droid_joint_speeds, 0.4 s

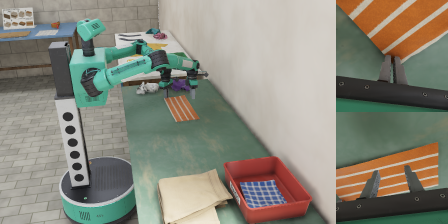R joints 112 15 -126 75 -60 69 49, 689 -89 109, 1 -1 -100, -2 -100 1, 49. L joints 91 36 -103 107 87 -78 25, 550 139 20, 0 0 -100, -72 -70 0, 6. Torso joints 548. Base. Camera 226 -1994 968, 14 88 -45, 99 -17 -3

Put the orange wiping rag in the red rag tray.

[-0.10, -0.06, 0.03, -0.17, 0.08, 0.11, -0.09, 0.52, 0.13, -0.08, 0.05, 0.06, 0.11, -0.08, 0.51, 0.77, 0.000, 0.000, 0.000, 0.000]
